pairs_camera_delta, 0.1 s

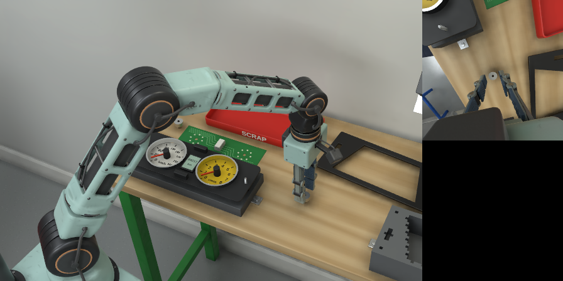R 219 112 1487, 9 71 70, 54 -62 56, 36. Base. Camera 1163, -9 -70 -70

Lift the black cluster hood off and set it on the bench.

position x=-27 y=-26 z=-12 rotation rx=-0.1 ry=-0.4 rz=-0.3 grip=+39 | base forward=+0 left=+0 turn_left=+0.0
